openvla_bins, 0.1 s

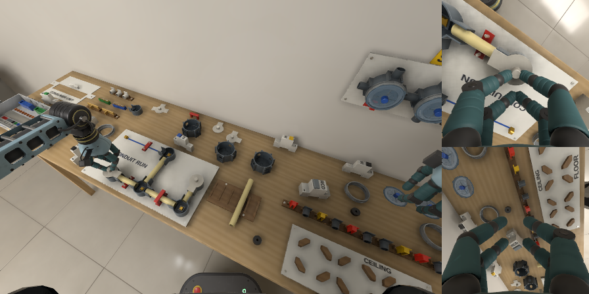R 438 112 424, 0 61 79, -69 57 -45, 22, tips 19 -19 131, 19 19 131, -19 19 131, -19 -19 131. L -391 59 667, 1 64 77, -99 10 -7, 7, tips 18 12 130, 19 -11 130, -19 -4 130, -19 6 130. Base. Head 0 52. Camera 1476, 0 -61 -79

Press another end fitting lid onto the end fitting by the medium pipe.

128 128 128 128 128 128 50 128 128 128 128 128 128 128 128 128 128 128 128 128 128 128 128 128 128 0 128 128 128 128 128 128 128 128 128 128 128 128 128 128 128 128 128
